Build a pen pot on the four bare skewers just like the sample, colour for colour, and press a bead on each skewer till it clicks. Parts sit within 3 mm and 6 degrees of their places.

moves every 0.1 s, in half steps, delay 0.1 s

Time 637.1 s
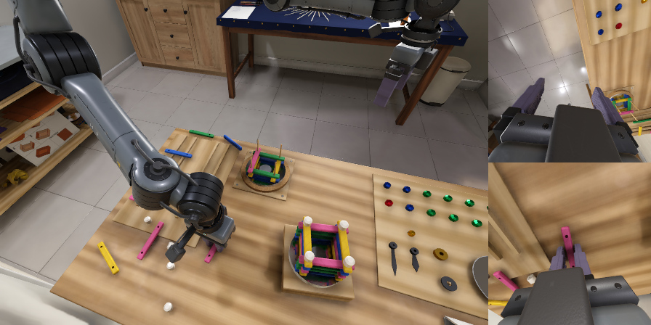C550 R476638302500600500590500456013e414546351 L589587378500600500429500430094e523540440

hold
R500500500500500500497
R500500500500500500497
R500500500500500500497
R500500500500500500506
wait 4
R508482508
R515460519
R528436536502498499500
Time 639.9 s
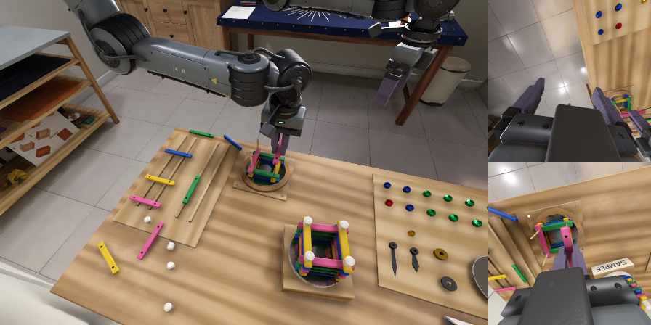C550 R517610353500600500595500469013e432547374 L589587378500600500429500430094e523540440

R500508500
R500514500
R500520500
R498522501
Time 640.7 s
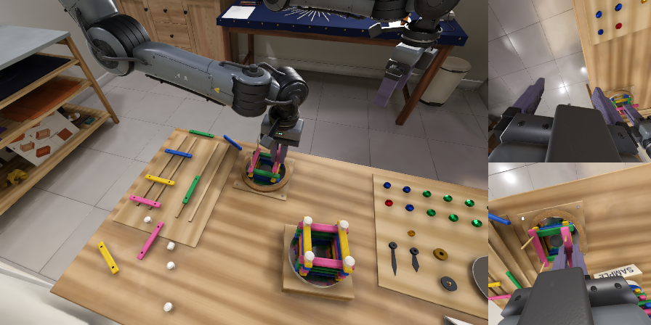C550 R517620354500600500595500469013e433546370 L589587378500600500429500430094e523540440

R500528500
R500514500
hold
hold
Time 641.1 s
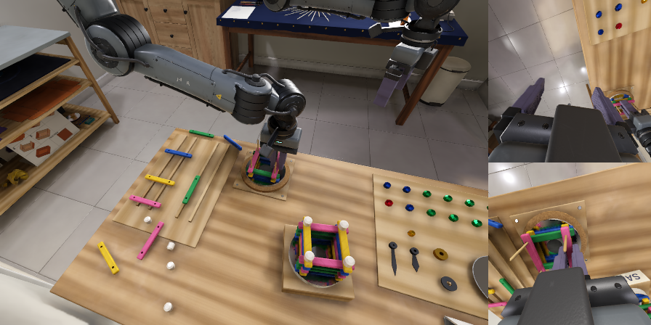C550 R517625354500600500595500469013e434545368 L589587378500600500429500430094e523540440

R500500500500500500510
R500500500500500500507
hold
hold
hold
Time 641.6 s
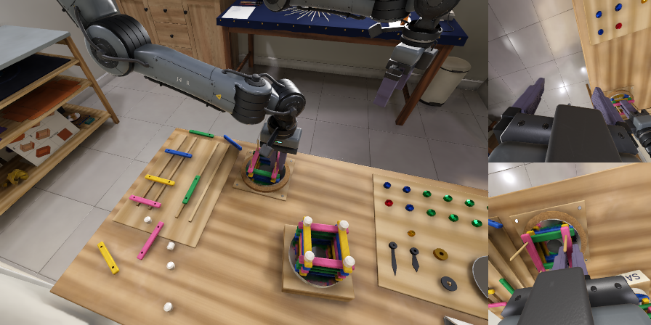C550 R517625354500600500595500469014e434546368 L589587378500600500429500430094e523540440

hold
R500496500
R500478500
R500458500
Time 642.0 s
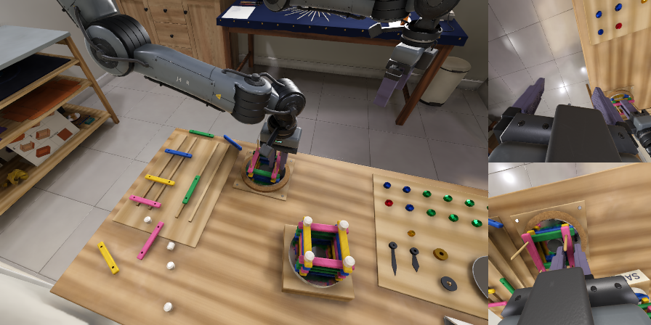C550 R517624354500600500595500469020e434546368 L589587378500600500429500430094e523540440

R500436500
R493424506501504502500
R471442524501522502500
R443468544501540502500
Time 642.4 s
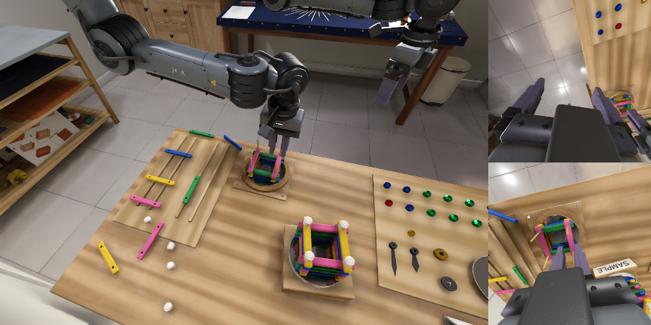C550 R516610354500600500594500465020e432547373 L589586378500600500429500430094e523540440

R425486559501552502500
R418494565500560500500
R416502566500562500500
R414508566501562502500
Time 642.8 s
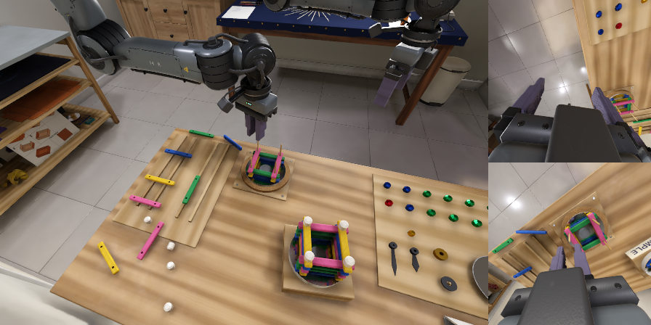C550 R500607367501600500572500431020e416553386 L589587378500600500429500430094e523540440

R415512568501562502500
R416514568501560502500
R416520566500558500500
R418526565500560500500
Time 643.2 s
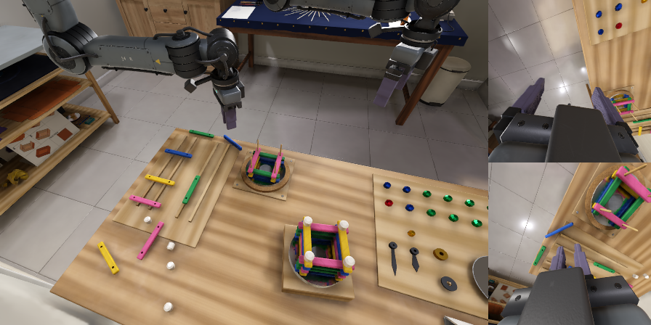C550 R481609382500600500533500406020e394554390 L589587378500600500429500430094e523540440

R418534565501560502500
R421542562500558500500
R427554559500554500500
R435564550502548499500
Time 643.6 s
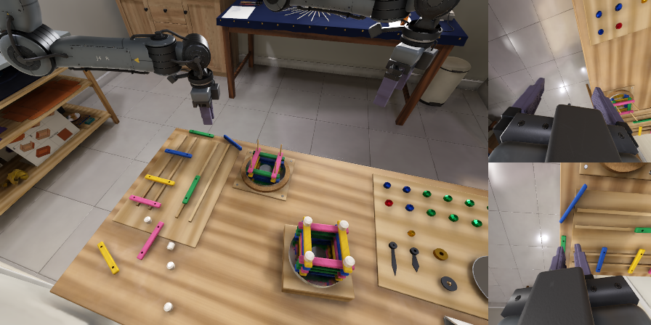C550 R463618396500600499488499401020e376551383 L589587378500600500429500430094e523540440

R456558536502532499500
R475544521500518500500
R491524506
R498508501
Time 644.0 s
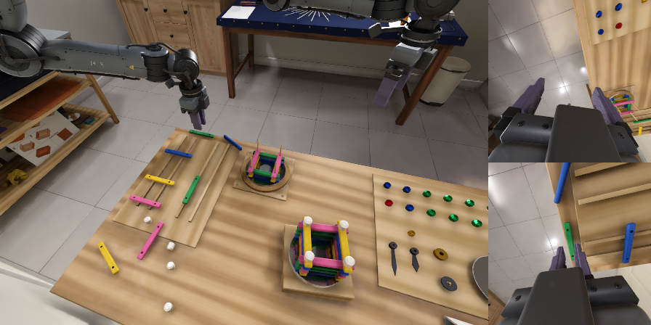C550 R454629403500600500467500406020e371549379 L589587378500600500429500430094e523540440

hold
hold
R500514500
R500530500
R500538500e507504519
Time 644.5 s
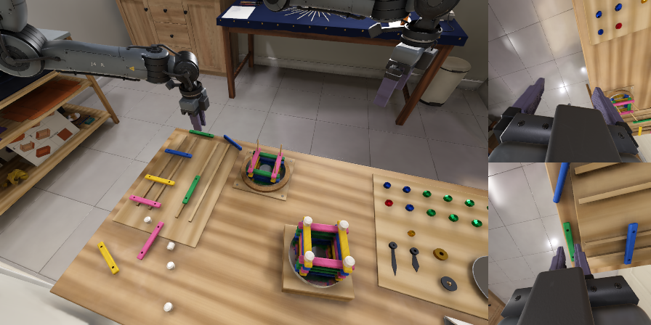C550 R454631403500600500467500406020e371549379 L589587378500600500429500430094e523540440

R502534499e507504519
R501520502e504502509
Re501500502
hold
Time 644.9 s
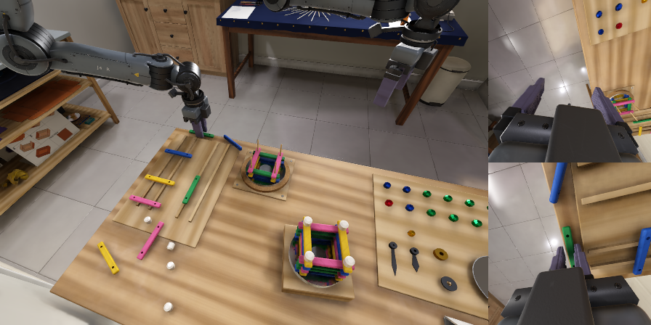C550 R454638403500600500467500406020e373550382 L589587378500600500429500430094e523540440

R500500500502500499490
hold
hold
hold
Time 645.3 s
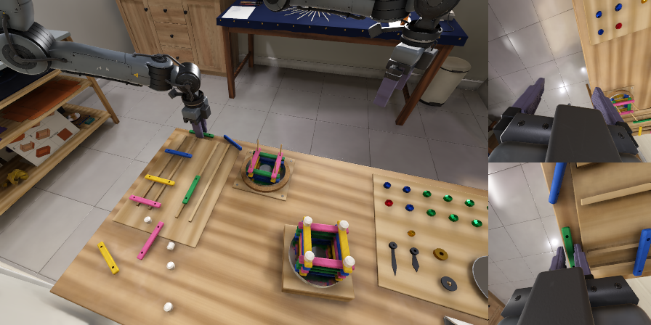C550 R454638403500600501467501406020e372550383 L589587378500600500429500430094e523540440

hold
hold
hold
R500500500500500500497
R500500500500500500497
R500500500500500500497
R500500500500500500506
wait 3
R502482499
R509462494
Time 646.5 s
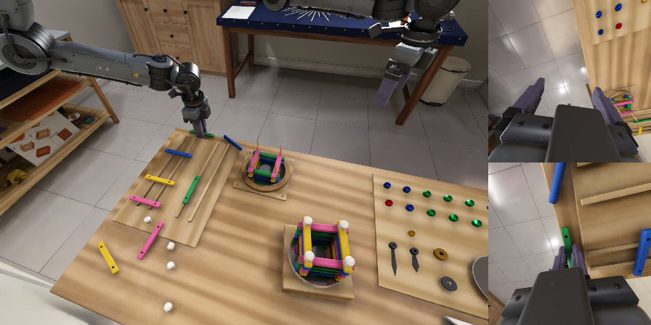C550 R454638403500600501467501406013e372550383 L589587378500600500429500430094e523540440

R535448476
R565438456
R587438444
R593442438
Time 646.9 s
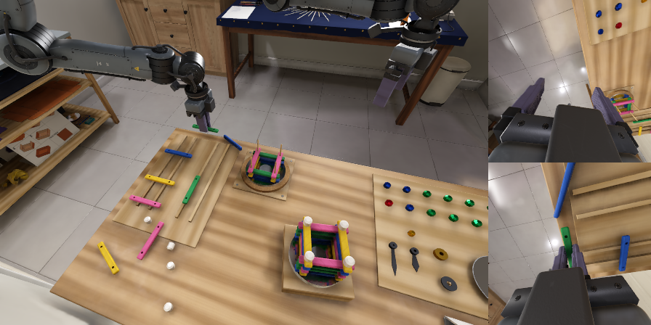C550 R462627398500600501467501406013e375551384 L588587378500600500429500430094e523540440

R597448435498498501500
R600454432
R602460432
R602464432
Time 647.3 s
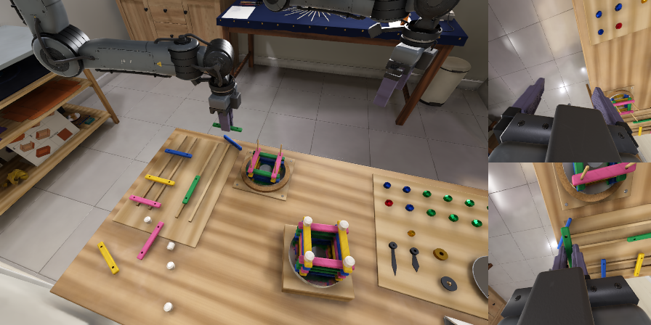C550 R483615384500600500468500405013e393554387 L589587378500600500429500430094e523540440

R602474432
R596486433500498500500
R574496450
R546502469
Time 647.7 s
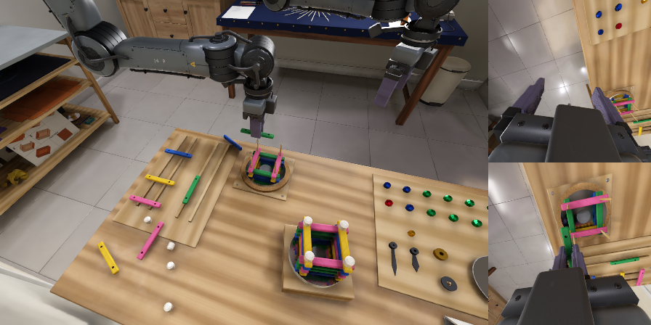C550 R506610369499600501469500405013e417553384 L589587378500600500429500430094e523540440

R519504487
R505502495
hold
hold
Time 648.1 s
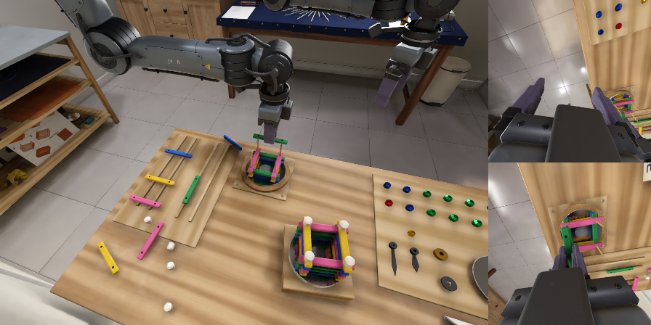C550 R512610364500600500469500405013e423551382 L589587378500600500429500430094e523540440

hold
R501504502
R500508500
R500514500
R500522500
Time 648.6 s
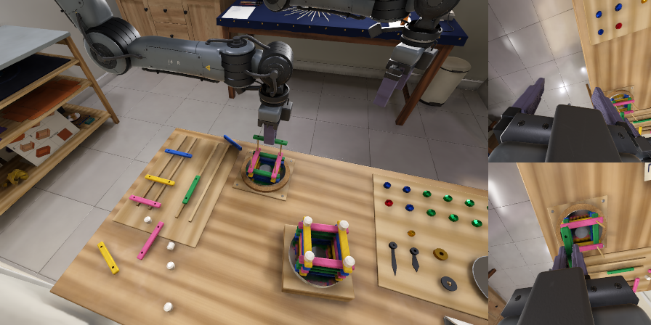C550 R512611364500600500469500405013e423551382 L589587378500600500429500430094e523540440

R500532500
R500538500
R500542500
R500540500
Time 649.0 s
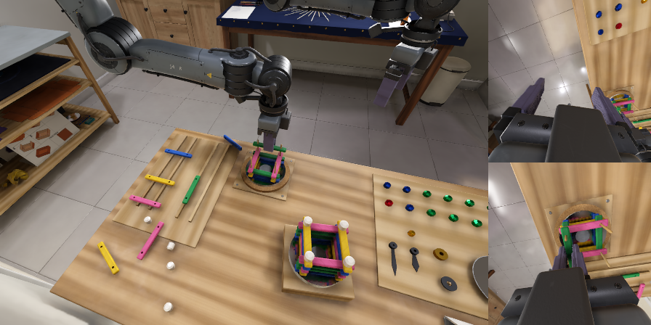C550 R512619364500600500469500405013e424551381 L589587378500600500429500430094e523540440

R500524500
hold
hold
R500500500500500500510
hold
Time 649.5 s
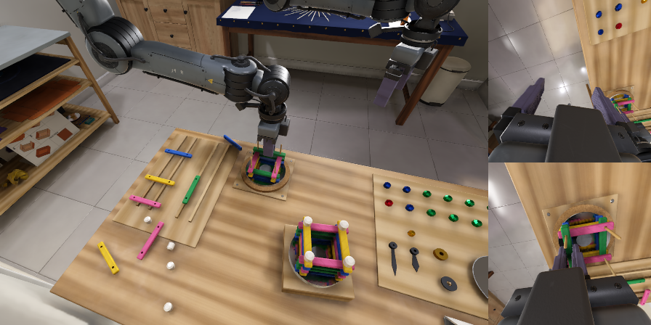C550 R512623364500600500469500405013e425551381 L589587378500600500429500430094e523540440

hold
hold
R500496500
R500480500
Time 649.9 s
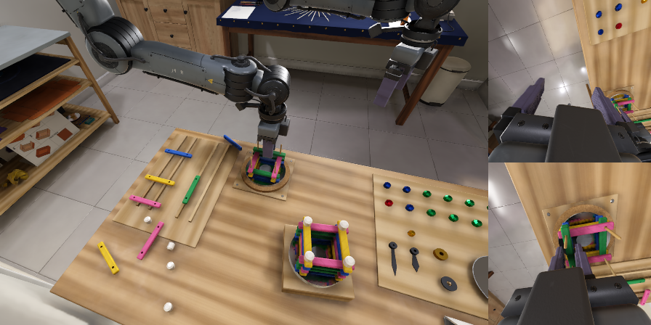C550 R512623364500600500469500405023e425551381 L589587378500600500429500430094e523540440

R498462501
R495446497500504500500
R488440495500510500500
R465454484500528500500
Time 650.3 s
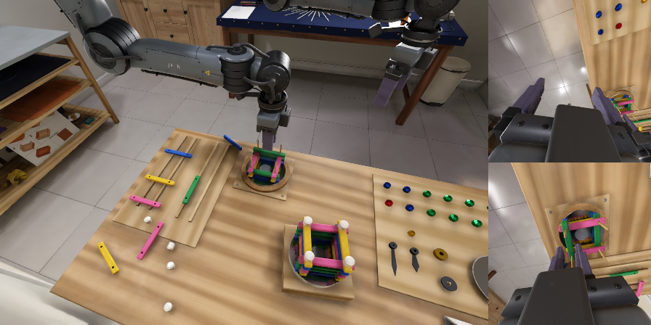C550 R511613364500600500466500406023e423551382 L589587378500600500429500430094e523540440

R440476475500546500500
R422496469501558502500
R419508466501562502500
R420520465500562500500
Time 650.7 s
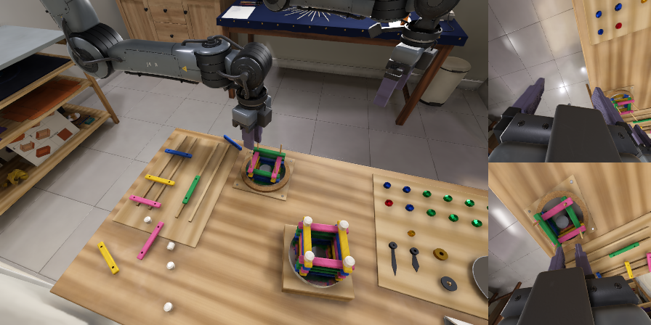C550 R497609358500600500435500424023e412554383 L588587378500600500429500430094e523540440

R419530468498562501500
R419538468498562501500
R420540465500562500500
R422540465500562500500
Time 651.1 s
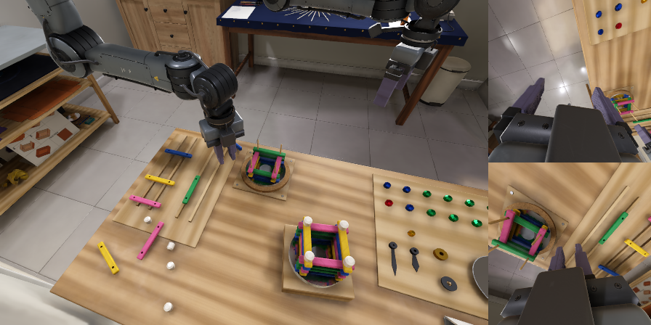C550 R479616351500600500407500463023e398555386 L589587378500600500429500430094e523540440

R423540467500562500500
R423536468501560502500
R426530470499556502500
R444520475498542501500
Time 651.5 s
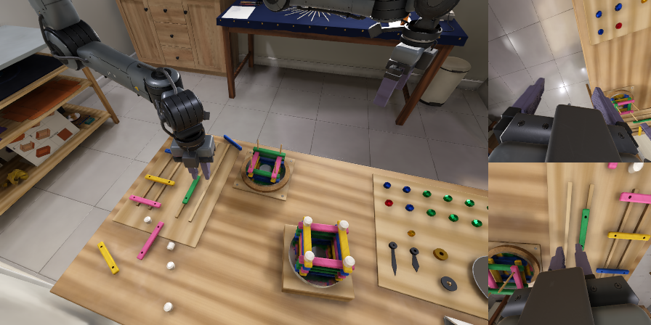C550 R462624343500600501401500510023e392554394 L589587378500600500429500430094e523540440

R465510484500528500500
R486504493
R497500497498502501500
hold
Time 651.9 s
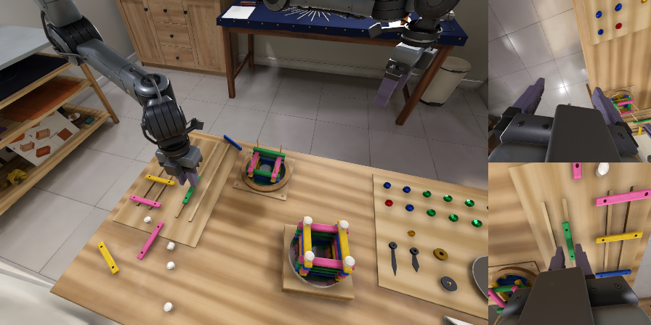C550 R455626340500600500404500528023e392553399 L589587378500600500429500430094e523540440

hold
R500516500
R500532500
R501538502
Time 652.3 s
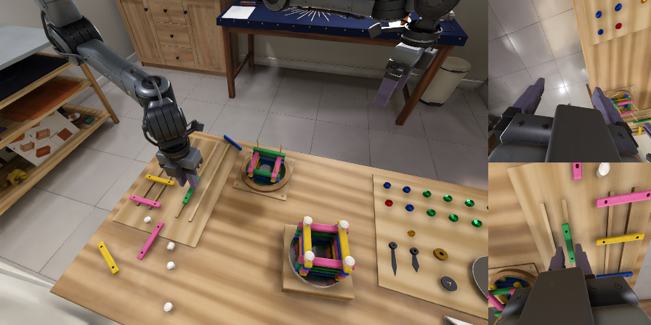C550 R455629340500600500404500528023e392553399 L589587378500600500429500430094e523540440

R502534501
R500520500
hold
hold
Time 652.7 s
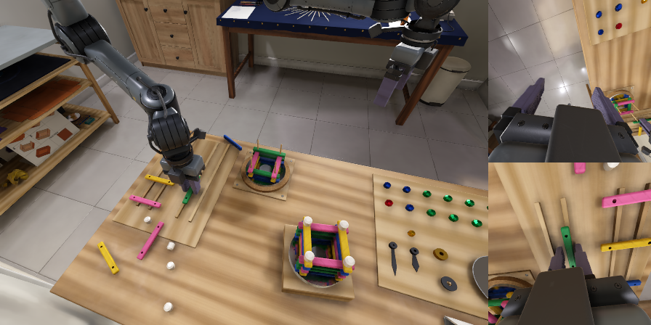C550 R455634340500600500404500527023e395553401 L589587378500600500429500430094e523540440

R500500500500500500487
hold
hold
hold
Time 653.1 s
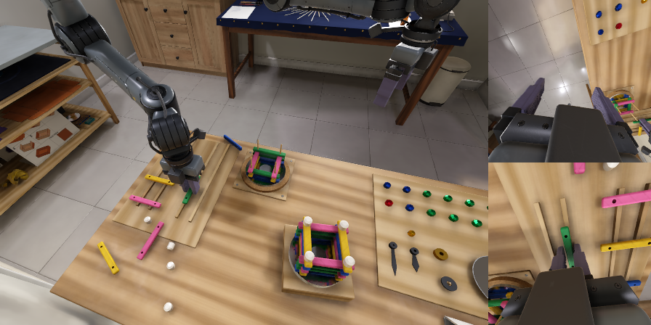C550 R455635340500600500404500527013e395553401 L589587378500600500429500430094e523540440

hold
hold
R508480500500494500497
R521460503500482500497
R545446507500462500497
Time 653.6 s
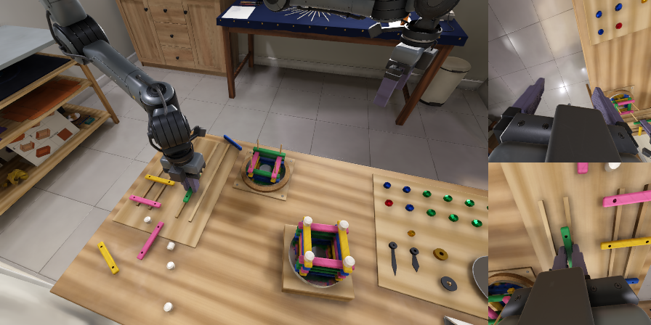C550 R457631340500600500403500524013e395553400 L589587378500600500429500430094e523540440

R567440509500444500506
R577442511500434500500
R582448512502430499500
R582456514502430499500
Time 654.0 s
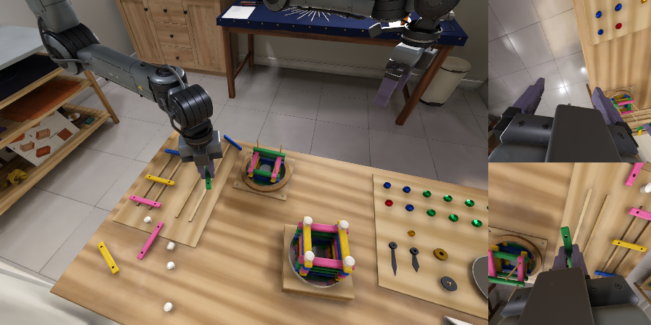C550 R471619343500600499402500480013e394554390 L589587378500600500429500430094e523540440

R584462513502430499500
R584468513500428500500
R582474514500428500500
R582484514500430500500
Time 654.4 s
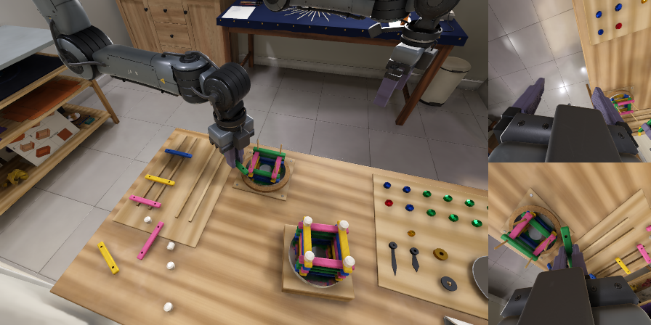C550 R490611346500600500428500431013e405554383 L589587378500600500429500430094e523540440

R578492513502434499500
R560500509502448499500
R539506506500468500500
R518506504499484498500
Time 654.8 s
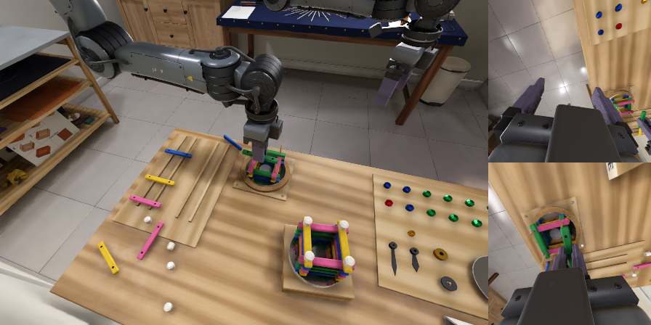C550 R505610348499600500464500407013e419552379 L589586378500600500429500430094e523540440

hold
R498500501500500500500
hold
hold
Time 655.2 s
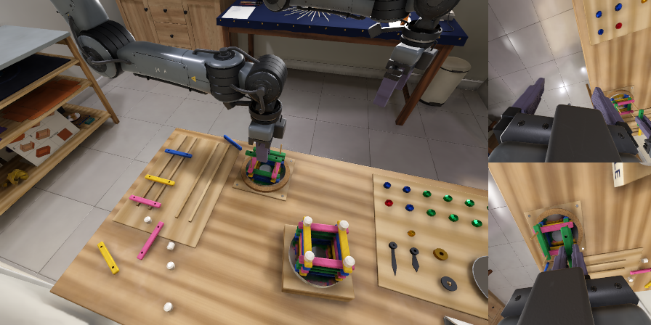C550 R506610348500600500469500405013e421552379 L589587378500600500429500430094e523540440

hold
R499504498
R499508498
R500514500
R500522500
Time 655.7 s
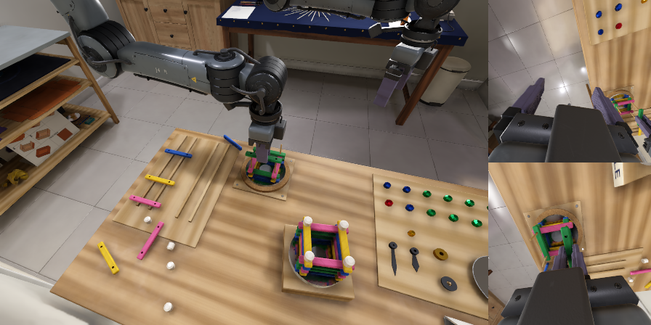C550 R506611348500600500469500405013e421552379 L589587378500600500429500430094e523540440

R500530500
R498538501
R500542500
R500540500
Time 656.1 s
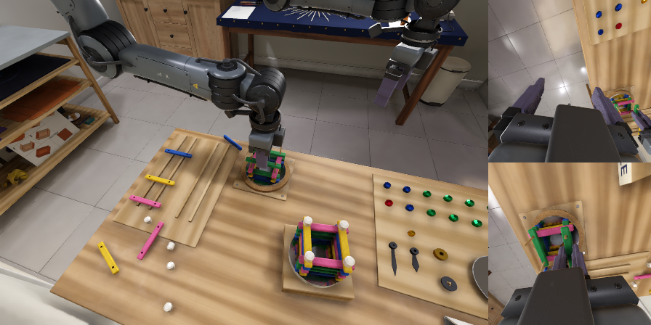C550 R506618348500600500468500405013e421551378 L589587378500600500429500430094e523540440

R500524500
hold
hold
R500500500500500500510
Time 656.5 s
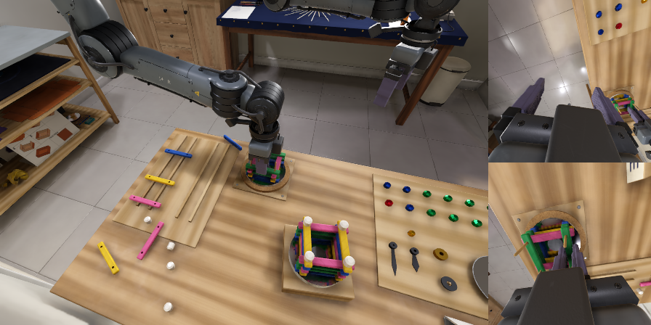C550 R506623348500600500468500405013e422551378 L589587378500600500429500430094e523540440

hold
hold
hold
hold
R500486500
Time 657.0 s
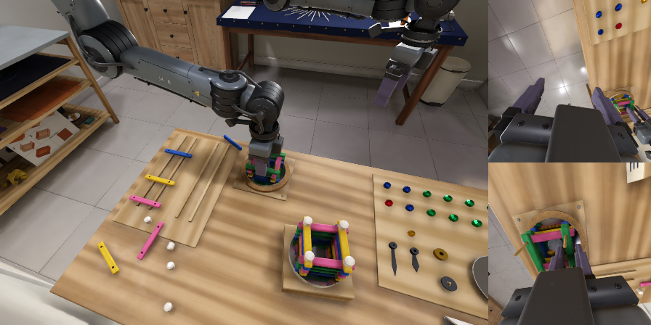C550 R506623348500600500468500405023e422551378 L589587378500600500429500430094e523540440

R500466500
R496450501
R489440505
R461448516
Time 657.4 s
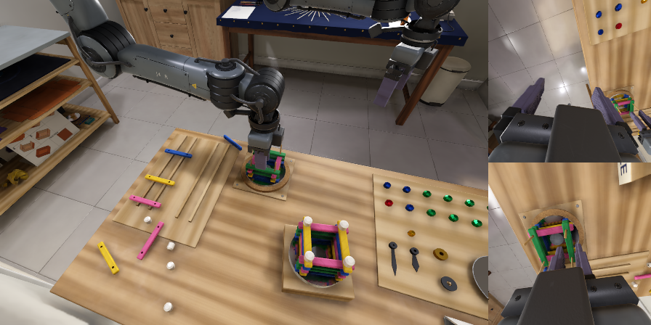C550 R506615348500600500468500405023e421552378 L589587378500600500429500430094e523540440

R423468531
R396494544
R387514548
R384528547
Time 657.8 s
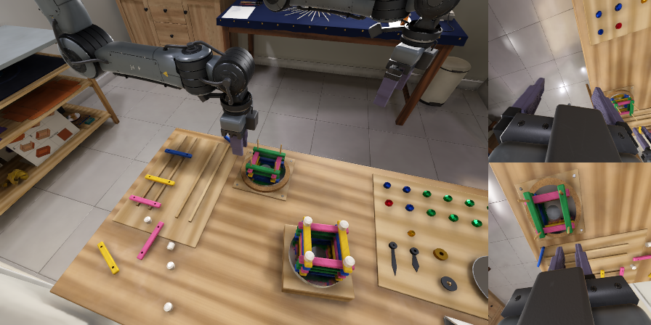C550 R488609356500600500468500405023e405555385 L588587378500600500429500430094e523540440

R386538547
R390544546
R390548546
R392546545
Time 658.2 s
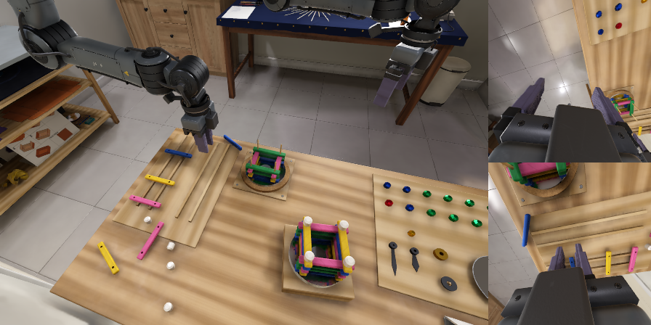C550 R463618366500600500469500405023e380552393 L589587378500600500429500430094e523540440

R394542545
R410530536
R436516525500498500500
R466508513
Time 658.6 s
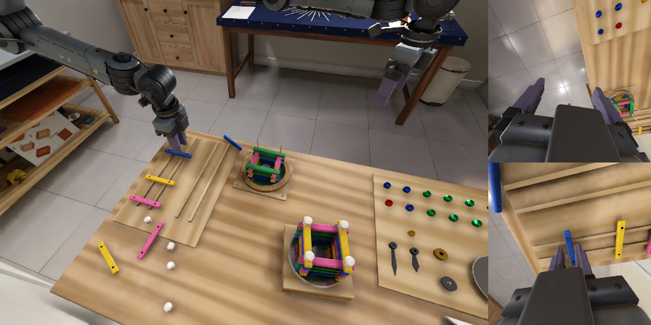C550 R441626375500600500469500405023e359544397 L588587378500600500429500430094e523540440

R489504505
hold
hold
R500502500
